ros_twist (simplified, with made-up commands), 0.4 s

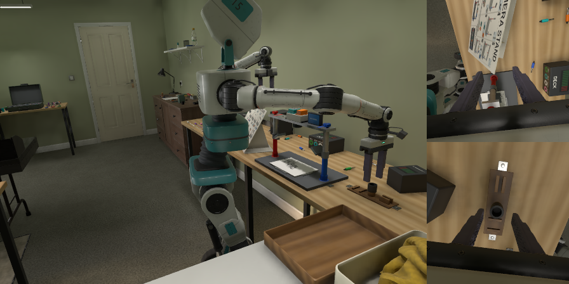R 593 -288 76, 0 0 -100, -96 -28 0, 60. L 369 402 336, 0 0 -100, 96 28 1, 63. Base. Camera -141 -1212 576, 10 95 -29, 99 -12 -7

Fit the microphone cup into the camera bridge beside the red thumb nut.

right_twist: {linear: {x: 0.001, y: -0.001, z: -0.024}, angular: {x: 0.00, y: 0.00, z: 0.00}}
right_gripper: {position: 0.060}
left_twist: {linear: {x: 0.000, y: 0.000, z: 0.000}, angular: {x: 0.00, y: 0.00, z: 0.00}}
left_gripper: {position: 0.063}
cmd_vel: {linear: {x: 0.000, y: 0.000}, angular: {z: 0.000}}
